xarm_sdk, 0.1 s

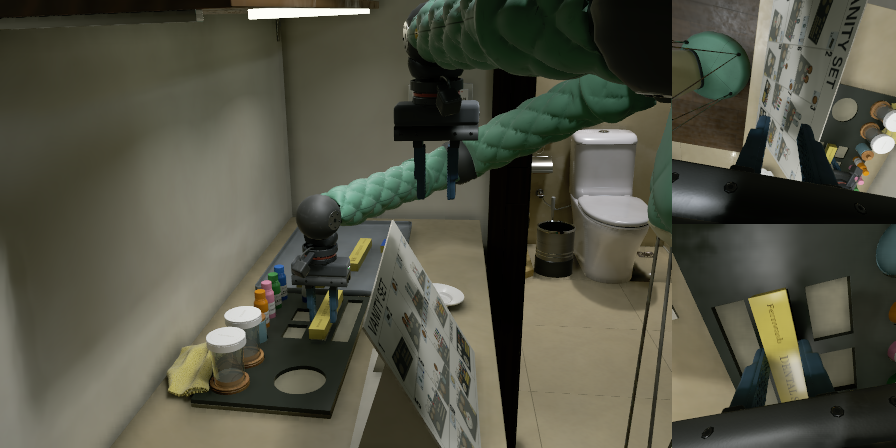R 733 -269 41, 0 1 -100, 97 -24 0, 31. L 568 55 381, 0 0 -100, 97 -24 -1, 30. Base. Camera 740 921 620, -3 -95 -31, -100 5 -4
right.set_servo_cartesian([732.6, -269.3, 40.9, -180.0, -0.5, 75.8])
right.set_gripper_position(240)
left.set_servo_cartesian([568.3, 54.7, 381.5, -179.7, -0.2, 75.9])
left.set_gripper_position(231)
base.move(0.0, 0.0, 0.0)

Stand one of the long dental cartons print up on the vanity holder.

right.set_servo_cartesian([732.6, -269.7, 39.1, -180.3, 0.0, 75.9])
right.set_gripper_position(222)
left.set_servo_cartesian([568.1, 54.7, 381.5, -179.7, -0.2, 75.9])
